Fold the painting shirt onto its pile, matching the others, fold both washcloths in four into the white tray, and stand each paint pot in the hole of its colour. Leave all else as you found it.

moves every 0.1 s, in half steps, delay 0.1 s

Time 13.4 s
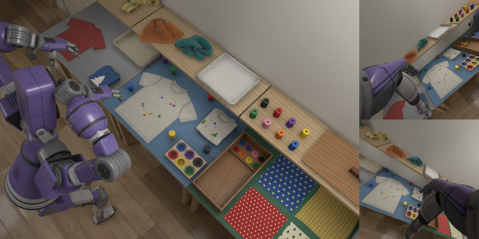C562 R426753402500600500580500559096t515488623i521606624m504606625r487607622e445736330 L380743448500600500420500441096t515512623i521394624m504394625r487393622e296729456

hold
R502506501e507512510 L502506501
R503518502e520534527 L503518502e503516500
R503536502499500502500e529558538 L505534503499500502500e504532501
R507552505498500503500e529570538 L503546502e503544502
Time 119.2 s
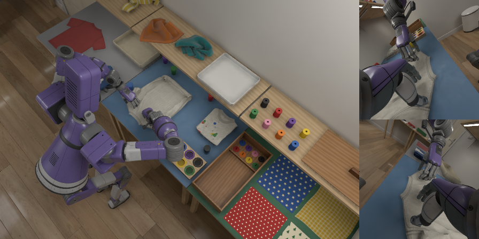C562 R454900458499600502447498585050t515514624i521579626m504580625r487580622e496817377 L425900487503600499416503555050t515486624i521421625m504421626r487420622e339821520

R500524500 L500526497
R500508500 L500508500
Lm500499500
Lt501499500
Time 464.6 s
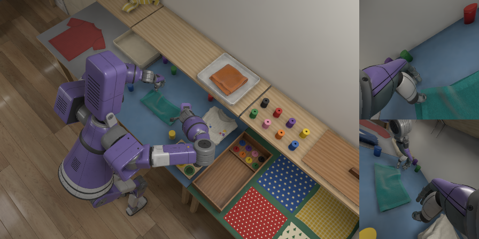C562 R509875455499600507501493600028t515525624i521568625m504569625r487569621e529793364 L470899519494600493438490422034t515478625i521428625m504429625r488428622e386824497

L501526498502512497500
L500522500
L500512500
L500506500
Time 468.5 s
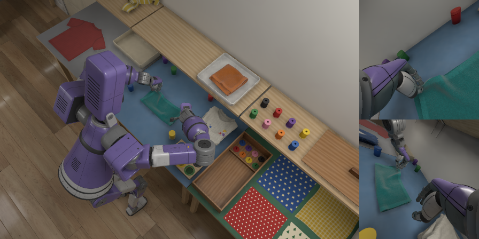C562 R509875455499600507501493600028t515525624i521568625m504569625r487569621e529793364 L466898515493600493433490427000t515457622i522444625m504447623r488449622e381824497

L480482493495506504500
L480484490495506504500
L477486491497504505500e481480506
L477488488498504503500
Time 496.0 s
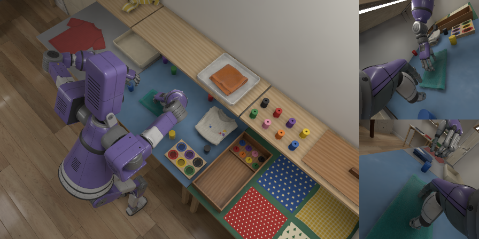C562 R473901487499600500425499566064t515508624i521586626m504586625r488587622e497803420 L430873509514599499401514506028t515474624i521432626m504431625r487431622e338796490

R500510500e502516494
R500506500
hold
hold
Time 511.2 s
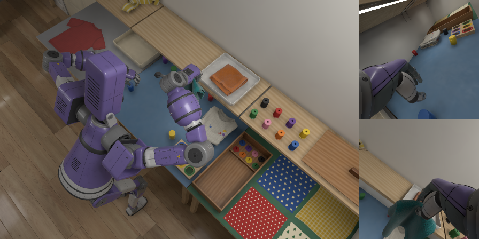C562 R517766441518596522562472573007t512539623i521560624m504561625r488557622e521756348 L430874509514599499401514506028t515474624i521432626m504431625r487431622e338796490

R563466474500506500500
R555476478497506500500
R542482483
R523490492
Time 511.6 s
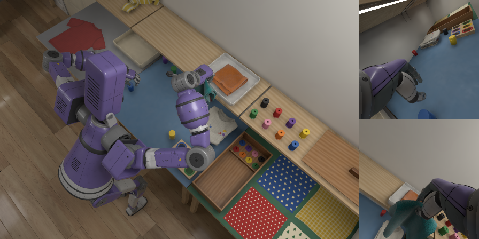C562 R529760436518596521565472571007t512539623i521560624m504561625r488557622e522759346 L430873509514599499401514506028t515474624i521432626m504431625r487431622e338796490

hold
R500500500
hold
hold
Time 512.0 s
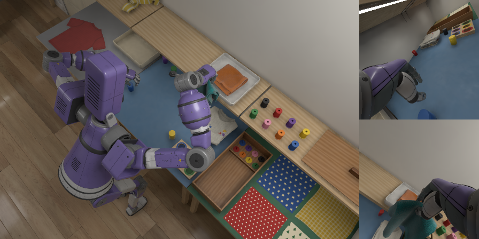C562 R531759435519596521565472571007t512539623i521560624m504561625r488557622e522759345 L430873509514599499401514506028t515474624i521432626m504431625r487431622e338796490

hold
hold
hold
hold
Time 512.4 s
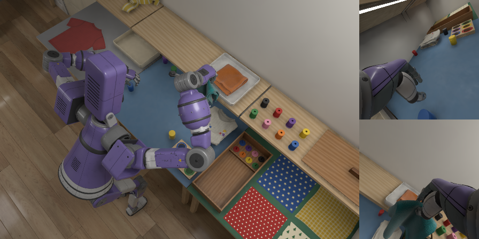C562 R531759435519596521565472571007t512539623i521560624m504561625r488557622e522759345 L430873509514599499401514506028t515474624i521432626m504431625r487431622e338796490

hold
hold
hold
hold
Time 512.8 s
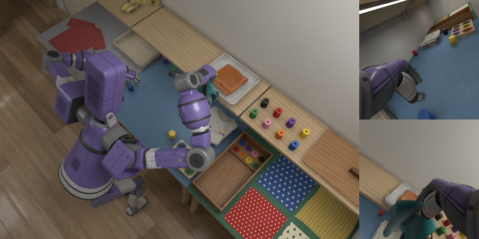C562 R530759435519596521565472571007t512539623i521560624m504561625r488557622e522759345 L430873509514599499401514506028t515474624i521432626m504431625r487431622e338796490

hold
hold
hold
hold
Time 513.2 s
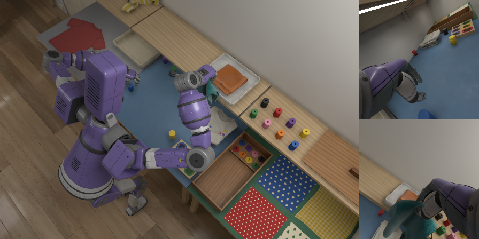C562 R530759435519596521565472571007t512539623i521560624m504561625r488557622e522759345 L430873509514599499401514506028t515474624i521432626m504431625r487431622e338796490

hold
R505508503
R510516507500502500500
R516524512
R521528515500504500500
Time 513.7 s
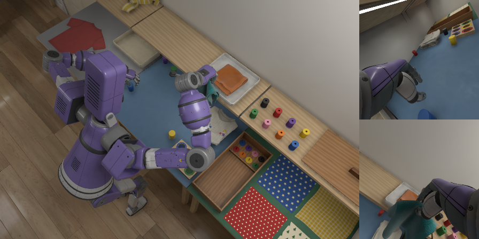C562 R531760436519596521565472570007t512539623i521560624m504561625r488557622e522760346 L430873509514599499401514506028t515474624i521432626m504431625r487431622e338796490

R526526519
R527522521
R528518523500502500500
R529516525
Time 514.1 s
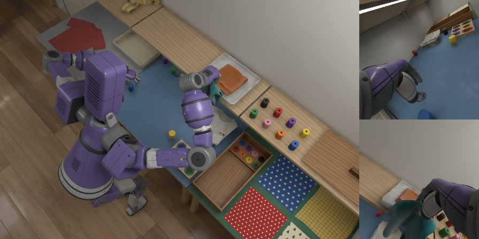C562 R536766440519596520567472569007t511539623i521560624m504561625r488557622e523762347 L430873509514599499401514506028t515474624i521432626m504431625r487431622e338796490

R529514528500502500500
R529512528500502500500e500498520
R529510528
R529504528500502500500
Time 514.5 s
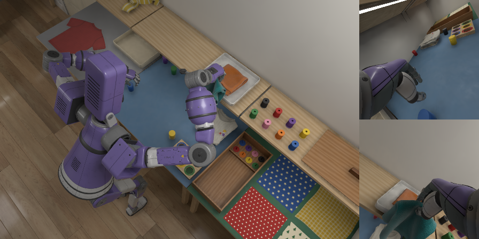C562 R543769446519596519568473568007t511539623i521560624m504561625r488557622e524763352 L430874509514599499401514506028t515474624i521432626m504431625r487431622e338796490

R528504530
R531506529500502500500
R531504529499502502500
R529504528
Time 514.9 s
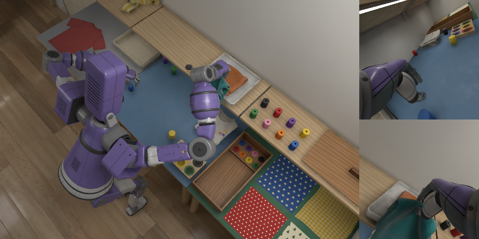C562 R548770451519596519568473568007t511539623i521560624m504561625r488557622e524763357 L430873509514599499401514506028t515474624i521432626m504431625r487431622e338796490

R528506530499502502500
R528508530499502502500
R531510529498502503500
R529512528498500503500
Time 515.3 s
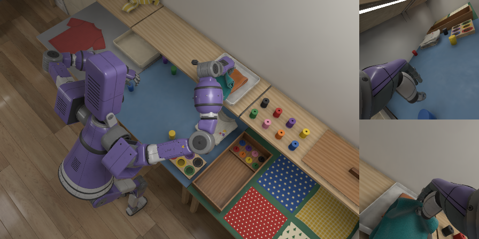C562 R554771457517597518570475568007t511539623i521560624m504561625r488557622e524763364 L430873509514599499401514506028t515474624i521432626m504431625r487431622e338796490

R529514528496500502500e494496533
R528514530496500502500
R527516527496500502500
R526518526497500505500
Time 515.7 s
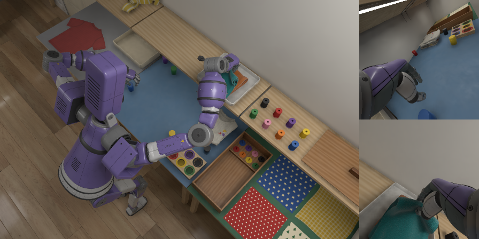C562 R560774462515598515570479568007t511539623i521560624m504561625r488557622e523763371 L430873509514599499401514506028t515474624i521432626m504431625r487431622e338796490

R526522526497500505500
R524524525495500507500
R520522520495500504500
R512516514496502502500
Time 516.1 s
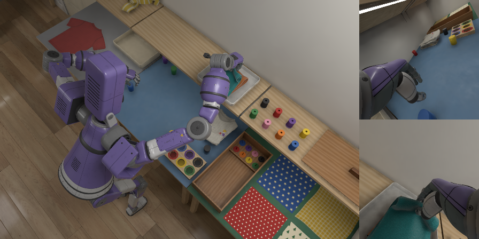C562 R565778468511599512571484569007t512539623i521560624m504561625r488557622e522764379 L430873509514599499401514506028t515474624i521432626m504431625r487431622e338796490

R507510507
hold
hold
hold
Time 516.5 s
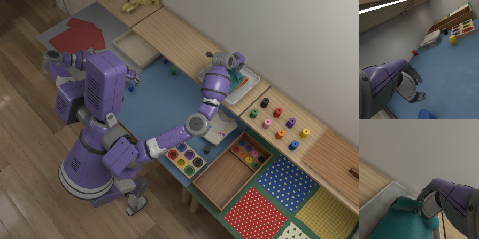C562 R567781469510599510571486569007t512539623i521560624m504561625r488557622e521765382 L430873509514599499401514506028t515474624i521432626m504431625r487431622e338796490

hold
hold
hold
R499498502
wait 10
R503502502
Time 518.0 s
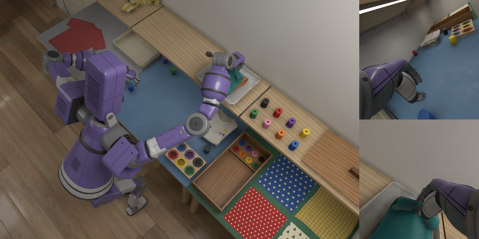C562 R567780470510599510571486569007t512539623i521560624m504561625r488557622e521764383 L430873509514599499401514506028t515474624i521432626m504431625r487431622e338796490

R507504505
R507506507
R509508509
R509510509
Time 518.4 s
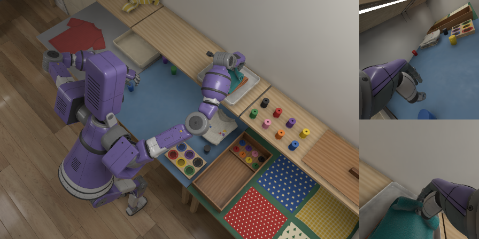C562 R568781471510599510571486569007t512539623i521560624m504561625r488557622e520765384 L430873509514599499401514506028t515474624i521432626m504431625r487431622e338796490

R509510509
R509510509
R509510509
R509512509501500498500
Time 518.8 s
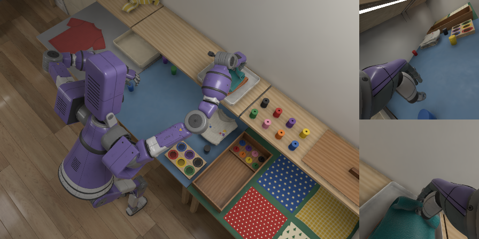C562 R570783472510599510571486569007t512539623i521560624m504561625r488557622e520766386 L430873509514599499401514506028t515474624i521432626m504431625r487431622e338796490

R507510507
R507510505501500498500
R505508503
hold
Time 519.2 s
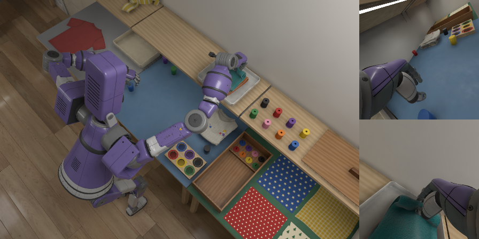C562 R572785474511599511571485569007t512539623i521560624m504561625r488557622e520767387 L430873509514599499401514506028t515474624i521432626m504431625r487431622e338796490

hold
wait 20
R500500503t505510497
R504500505t504502499i500498499m500499499r500502500
R505500506501500498500t503493501i500504501m500503500r500507500
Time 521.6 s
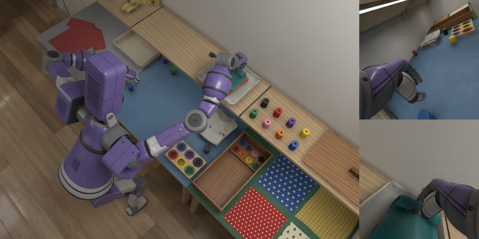C562 R572786474511599511571485569007t512539623i521560624m504561625r488557622e520767388 L430873509514599499401514506028t515474624i521432626m504431625r487431622e338796490

R507498505504500498500t503492502
R507498505505500496500t503486502i500509501m500508500r500509499
R507496505505500496500t502487501i500508500r500507500
R505496506503500495500t501492500i500505500
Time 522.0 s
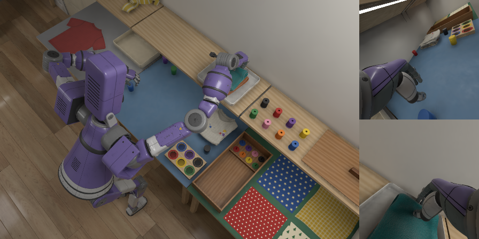C562 R573785475512598513571482568023t515528625i521566626m504567625r488566621e519768388 L430873509514599499401514506028t515474624i521432626m504431625r487431622e338796490

R504494505505500493500t500498500
R504494505505500493500
R505492503506500495500t500502500
R503488502506500495500
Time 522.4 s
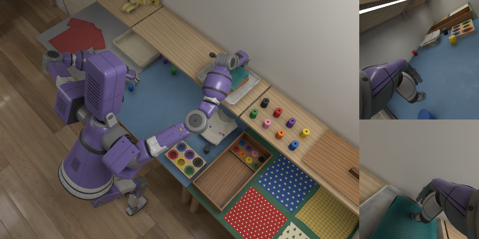C562 R574784476516597516570477568032t515523625i521570625m504570625r488570622e520768388 L430873509514599499401514506028t515474624i521432626m504431625r487431622e338796490

R500484500506500495500
R496474495506500495500e502484480
R491468491506500495500e503484475
R493476493503500495500
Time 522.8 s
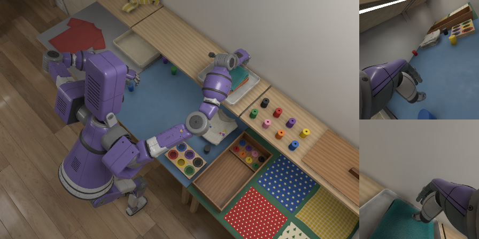C562 R574780476520596521569471566030t516524624i521570625m504570625r488570622e521767385 L430873509514599499401514506028t515474624i521432626m504431625r487431622e338796490

hold
hold
hold
hold
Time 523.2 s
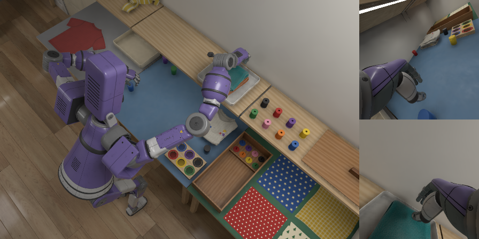C562 R573778476522595522568469566030t516524624i521570625m504570625r488570622e521766383 L430873509514599499401514506028t515474624i521432626m504431625r487431622e338796490

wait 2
R500500500
hold
Rt499502500i500498500m500498500r500497500
R500502497499500502500t499508500i500492500m500493500r500494500
R498504496498500503500t500506500i500493500m500494500
R495508494497500505500t500506499i500497499m500499500r500495500
R495512494494500505500t500501500i500498500m500499500
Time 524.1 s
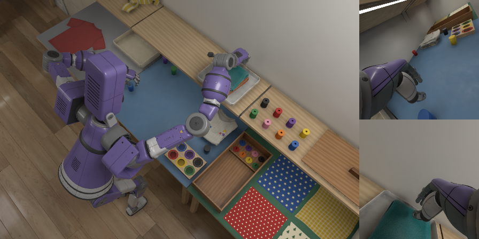C562 R573778475521596521569470566019t515530625i521564626m504565625r488565622e521766383 L430873509514599499401514506028t515474624i521432626m504431625r487431622e338796490

R495512494494500505500t500503500i500496500m500495500r500495500
R496514495497500505500i500497500m500495500
R496514495497500505500t500504500i500496500m500495500
R498516496t500504499i500497500m500499500
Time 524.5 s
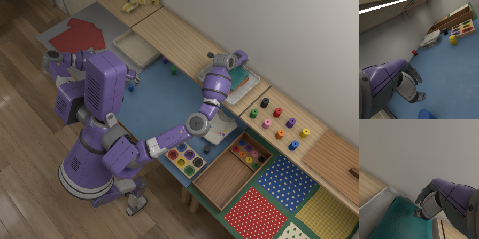C562 R572781474517597518570476567012t515533624i521560625m504561625r488559622e521766383 L430873509514599499401514506028t515474624i521432626m504431625r487431622e338796490

R497512500t500501500i500499500m500499500
R500512500t500503499i500498499m500499499
Rt501507498i500496498m500497499
R500502500499500502500t500499500i500499500m501500500
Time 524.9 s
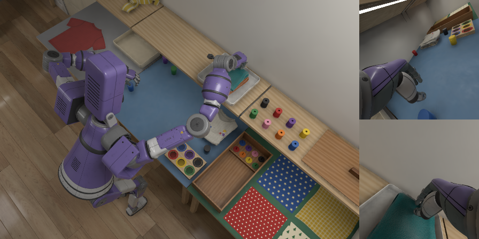C562 R572783473516597517570477568008t515536624i521558625m504559625r488559622e522767382 L430873509514599499401514506028t515474624i521432626m504431625r487431622e338796490

R500500500t500502499i500499500m500499500
Rt500504499i500498500m500499500
Ri500497499
R502500501
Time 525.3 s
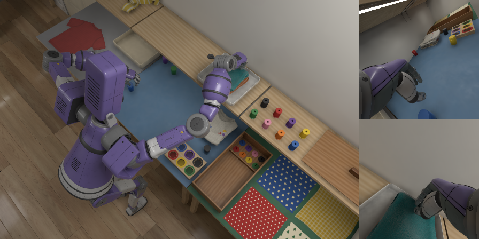C562 R572784473515597516570478568003t516539623i521556624m504558625r488559622e521767383 L430873509514599499401514506028t515474624i521432626m504431625r487431622e338796490

R505500503t499494502i500504501m500501501
R507502507
R509502509
R509502509
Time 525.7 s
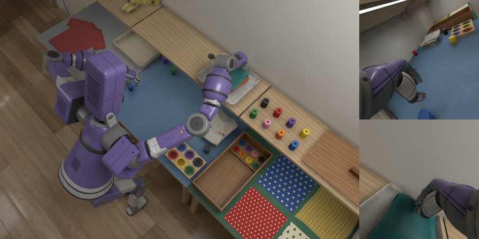C562 R572784474515598516570478568004t515538624i521557625m504558625r488559622e521767384 L430873509514599499401514506028t515474624i521432626m504431625r487431622e338796490

R509502509
R507502507
R507502507
hold
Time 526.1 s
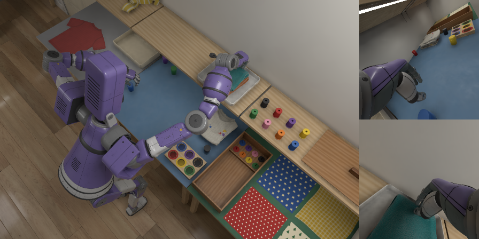C562 R574784476515598516570478568007t515536624i521558625m504558625r488559622e520768388 L430873509514599499401514506028t515474624i521432626m504431625r487431622e338796490

hold
hold
R498484499502500497500t500495500i500505500m500505500r500505500
R495468497505500493500t500489500i500511500m500511500r500508499
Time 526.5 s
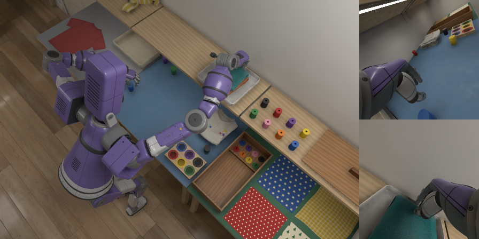C562 R575784476515597516570478568007t515536624i521558625m504558625r488559622e520768388 L430873509514599499401514506028t515474624i521432626m504431625r487431622e338796490

R490456490507500493500t500484500i500515500m500516500r500514500
R483460483506498495500t500483500i500517500m500516500r500517500
R471464475m500512500
R458470465502498497500e512482445
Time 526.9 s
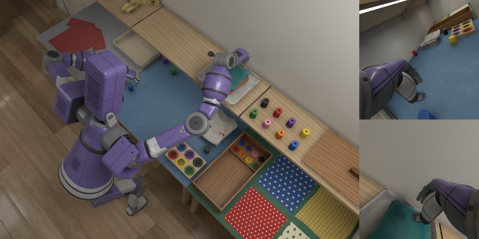C562 R571775473520596521568472567045t515517624i521577625m504577625r488577622e521765382 L430873509514599499401514506028t515474624i521432626m504431625r487431622e338796490

R447476460502496497500
R444480455
R445486456503496500500
R447492460502496501500
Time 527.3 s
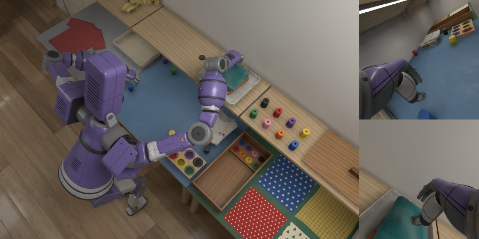C562 R561771466521595522567469568050t515515624i521579625m504580625r488579622e523763372 L430873509514599499401514506028t515474624i521432626m504431625r487431622e338796490

R449494461500494500500
R447494460501494498500
R447496460
R447498460502496501500e500498456
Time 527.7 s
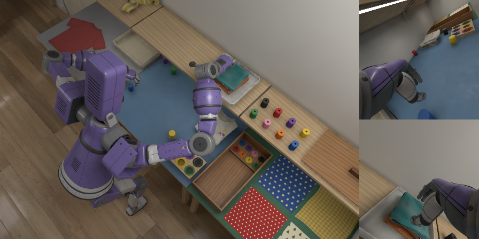C562 R551770458522594525564467570050t515515624i521579625m504580625r488579622e525764361 L430873509514599499401514506028t515474624i521432626m504431625r487431622e338796490

R448498463500494500500e497494459
R448498463501494498500
R456498469
R467500474500496500500
